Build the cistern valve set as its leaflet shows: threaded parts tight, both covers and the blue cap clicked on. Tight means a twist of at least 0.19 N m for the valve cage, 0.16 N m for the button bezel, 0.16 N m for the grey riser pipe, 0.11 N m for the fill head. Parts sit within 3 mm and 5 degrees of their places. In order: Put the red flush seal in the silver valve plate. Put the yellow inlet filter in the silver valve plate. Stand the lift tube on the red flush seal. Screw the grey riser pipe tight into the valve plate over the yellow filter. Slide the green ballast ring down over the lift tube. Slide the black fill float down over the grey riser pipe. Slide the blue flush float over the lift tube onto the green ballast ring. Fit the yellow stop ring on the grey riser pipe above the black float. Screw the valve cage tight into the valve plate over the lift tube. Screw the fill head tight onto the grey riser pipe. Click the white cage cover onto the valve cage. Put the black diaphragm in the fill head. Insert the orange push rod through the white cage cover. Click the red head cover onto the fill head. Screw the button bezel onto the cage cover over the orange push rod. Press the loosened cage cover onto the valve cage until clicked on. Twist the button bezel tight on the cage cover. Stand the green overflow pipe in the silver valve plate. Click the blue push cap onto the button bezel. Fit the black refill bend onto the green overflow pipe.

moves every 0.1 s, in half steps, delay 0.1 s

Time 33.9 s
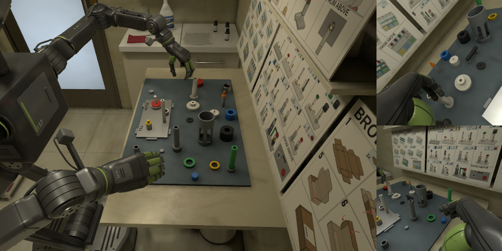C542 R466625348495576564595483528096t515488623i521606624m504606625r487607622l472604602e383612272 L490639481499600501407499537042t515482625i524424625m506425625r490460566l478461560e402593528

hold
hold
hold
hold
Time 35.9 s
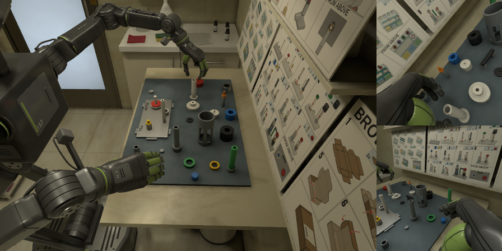C542 R466625348495576564595483527096t515488623i521606624m504606625r487607622l472604602e383612272 L505639482499600502407499538042t515482625i524424625m506425625r490460566l478461560e413591521

L497506500
L496516499t500495500i500505500m500505500
L496526499t500495500i500505500m500505500
L498528499t500496500i500505500m500505500
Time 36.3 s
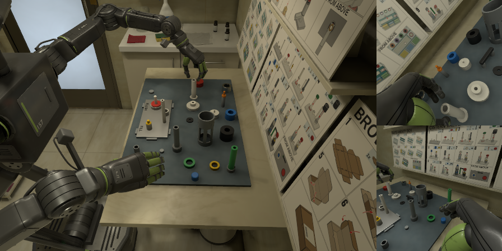C542 R466625348495576564595483527096t515488623i521606624m504606625r487607622l472604602e383612272 L504643481499600502407499538031t515476625i524430625m506430625r490460566l478461560e413592522

L500522500t500495500i500505500m500505500
L499516502t500495500i500505500m500505500
L497506500t500495500i500505500m501505500
Lt500495500i500506500m501505500
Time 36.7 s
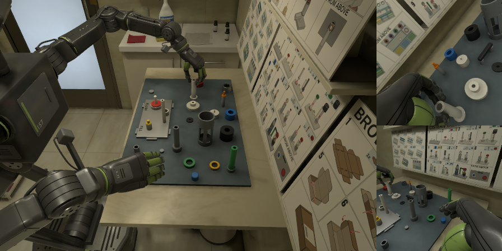C542 R466625348495576564595483528096t515488623i521606624m504606625r487607622l472604602e383612272 L504647481499600502407499538019t515471625i524437626m506437625r490460566l478461560e413593522

Lt500495500i500506500m500505500
Lt500500499i500506500m500500499
Lt500495498i499502499m500502499l500500499
Lt501489497i499503498m500504498r500500498l500500498
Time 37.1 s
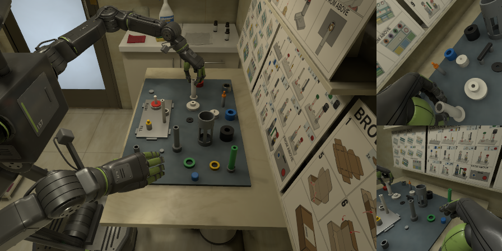C542 R466625348495576564595483528096t515488623i521606624m504606625r487607622l472604602e383612272 L504646481499600502407499538016t515471625i524441626m507438625r490460566l478461560e413593522

Lt502484496i499504498m499506498r500500497l501500497
Lt502488497i499504498
L497496500t501490497i499505498r500500497l501499497
L497482500i499506498r500500497
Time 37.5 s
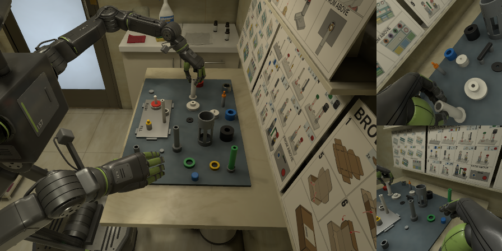C542 R466625348495576564595483527096t515488623i521606624m504606625r487607622l472604602e383612272 L504647481499600502407499538014t515468624i524440625m506438625r490460563l479461557e413593522

L493466497500498500500t501490497l501500498
L471454485500494500500t501489497r500500497l500500498e481474505
L447448473500492500500l500500498
L431454465500492500500t501488496m500506497r500500497l500500498
